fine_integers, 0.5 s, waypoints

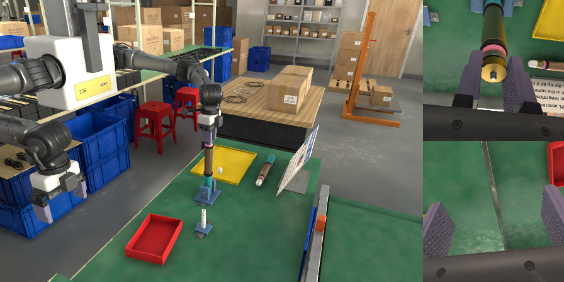R 478 -543 1034, 0 0 -100, 0 100 0, 94. L 630 5 1017, 0 0 -100, 6 100 0, 25. Base. Camera 1030 -935 1496, -34 83 -44, 92 40 3
47761,-54270,103396,-6,31415,-10,9400,63010,513,101714,896,31383,23,2455,0,0,0

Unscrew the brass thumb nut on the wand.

47766,-54314,103423,-5,31414,-15,9400,63100,449,101722,-17072,26351,-12,1440,2,23,0
